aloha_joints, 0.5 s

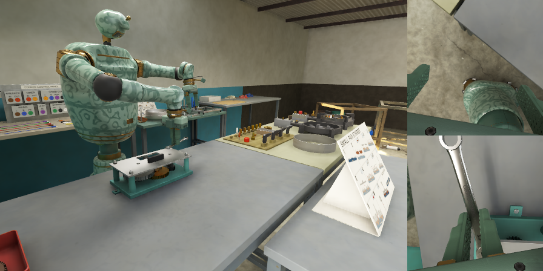R joints 79 32 -92 99 -133 95 -36, 452 -116 99, 0 5 -100, 97 -25 -1, 13. L joints 85 56 -80 123 111 -109 97, 433 229 221, 20 -1 -98, -8 -100 0, 110. Torso joints 372. Base. Camera 821 -1039 399, -24 93 -26, 97 25 1
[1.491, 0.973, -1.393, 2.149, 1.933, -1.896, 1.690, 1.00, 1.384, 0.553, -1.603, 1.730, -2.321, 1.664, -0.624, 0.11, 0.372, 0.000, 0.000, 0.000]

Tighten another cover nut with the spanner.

[1.491, 0.968, -1.394, 2.144, 1.934, -1.897, 1.690, 1.00, 1.355, 0.557, -1.555, 1.678, -2.375, 1.686, -0.360, 0.00, 0.372, 0.000, 0.000, 0.000]
